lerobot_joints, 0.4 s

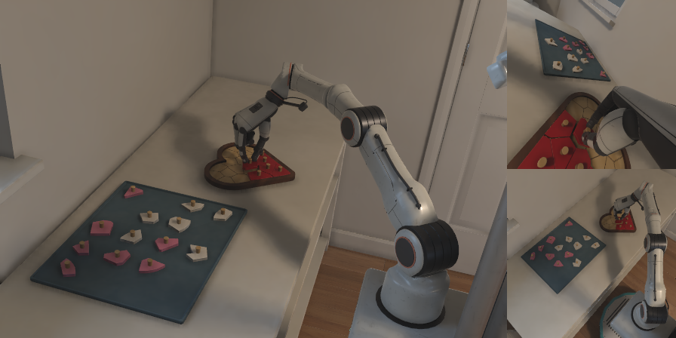R joints 48 56 42 6 103 -129, 632 -427 837, 1 2 -100, 71 70 2, 0, tips 23 51 177, 22 82 178, 9 63 92, -15 60 81, -31 59 74. Torso joints 364. Base. Camera 157 1191 1775, 24 -83 -50, -95 -31 7
{"j1.pos": 47.8, "j2.pos": 56.3, "j3.pos": 42.1, "j4.pos": 6.1, "j5.pos": 102.7, "j6.pos": -128.9, "grip.pos": 0, "thumb_x.pos": 22.6, "thumb_y.pos": 51.4, "thumb_z.pos": 176.6, "index_x.pos": 22.4, "index_y.pos": 82.2, "index_z.pos": 178.5, "middle_x.pos": 9.1, "middle_y.pos": 62.8, "middle_z.pos": 92.0, "ring_x.pos": -14.6, "ring_y.pos": 59.6, "ring_z.pos": 81.3, "little_x.pos": -31.0, "little_y.pos": 58.7, "little_z.pos": 74.0, "t1.pos": 364.4, "forward.pos": 0.0, "left.pos": 0.0, "turn_left.pos": 0.0}

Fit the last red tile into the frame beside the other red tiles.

{"j1.pos": 47.7, "j2.pos": 56.3, "j3.pos": 42.4, "j4.pos": 6.0, "j5.pos": 102.4, "j6.pos": -128.7, "grip.pos": 0, "thumb_x.pos": 23.5, "thumb_y.pos": 57.7, "thumb_z.pos": 174.8, "index_x.pos": 23.8, "index_y.pos": 75.6, "index_z.pos": 176.0, "middle_x.pos": 9.0, "middle_y.pos": 62.8, "middle_z.pos": 91.9, "ring_x.pos": -14.9, "ring_y.pos": 60.0, "ring_z.pos": 81.1, "little_x.pos": -30.4, "little_y.pos": 58.6, "little_z.pos": 73.9, "t1.pos": 364.5, "forward.pos": -0.1, "left.pos": 0.0, "turn_left.pos": 0.0}
